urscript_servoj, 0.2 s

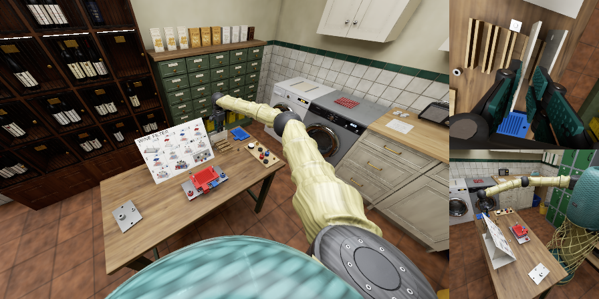R joints 81 34 92 57 85 83 -78, 970 -337 149, 1 0 -100, 98 19 1, 18. Torso joints 825. Base. Camera 126 -32 817, 66 -27 -70, -38 -92 0
servoj([1.4097, 0.5985, 1.6022, 0.9888, 1.4861, 1.4413, -1.3657])
rq_move(214)
set_torso([0.825])
set_base([0.000, 0.000, 0.0000])

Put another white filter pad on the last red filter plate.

servoj([1.3963, 0.5929, 1.5973, 0.9793, 1.4839, 1.4248, -1.3694])
set_base([0.000, 0.000, -0.0003])
